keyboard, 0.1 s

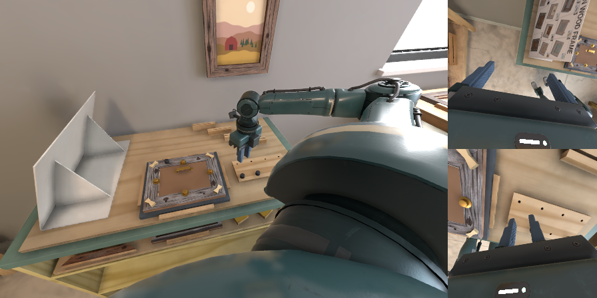R 72 437 443, 0 100 0, 73 0 68, 27. L -580 109 138, -7 94 33, 98 1 19, 110. Base. Head -45 42. Camera 523, 0 67 74, 100 0 0

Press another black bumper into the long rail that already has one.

R> d22 f2 s1
